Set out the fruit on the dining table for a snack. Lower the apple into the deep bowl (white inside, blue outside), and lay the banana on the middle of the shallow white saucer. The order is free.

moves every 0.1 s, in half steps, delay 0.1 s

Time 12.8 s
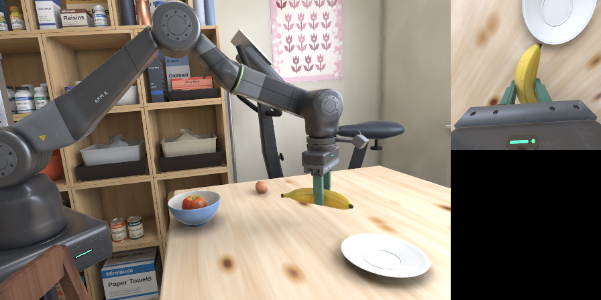C510 R556567407500600500437500422037e475462406

R541500408
R540504406
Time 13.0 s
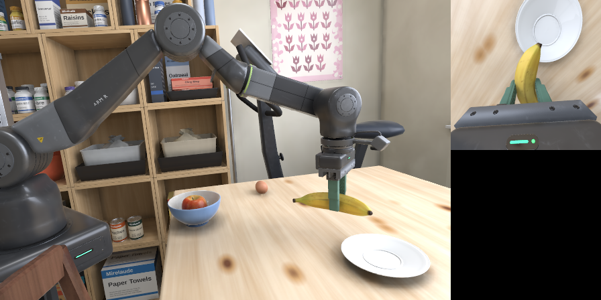C510 R561567397500600500437500422037e478466401

R539512409
R537520416
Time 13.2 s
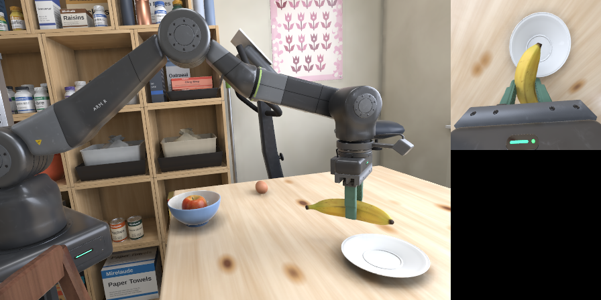C510 R566568386500600500437500422037e482470395

R525528442
R512528468
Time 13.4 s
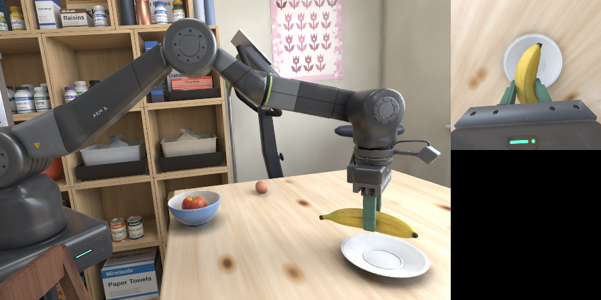C510 R570570377500600500437500422037e485477390

R504514488
R500502496
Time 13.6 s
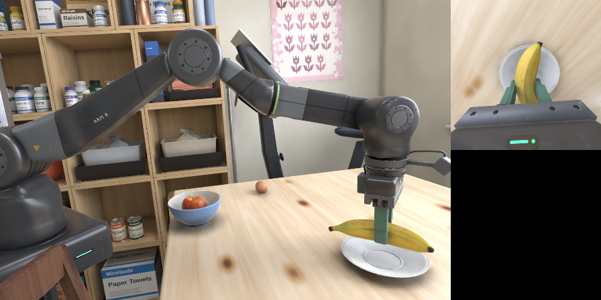C510 R572574373500600500437500422037e487481388

hold
R496498501
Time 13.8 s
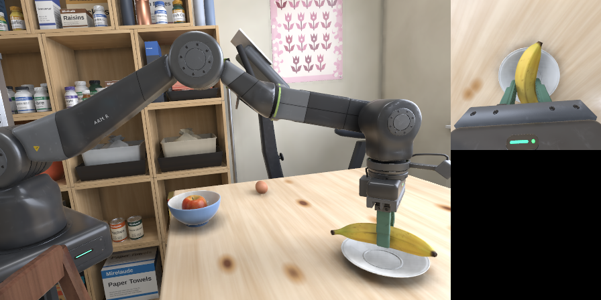C510 R572574372500600500437500422037e487482388

R496500501
R496512500
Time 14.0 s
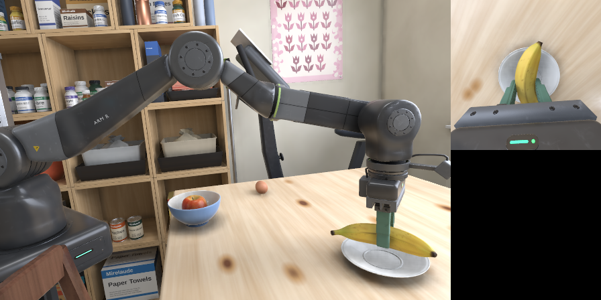C510 R572575372500600500437500422037e487482388

R495526498
R497528499
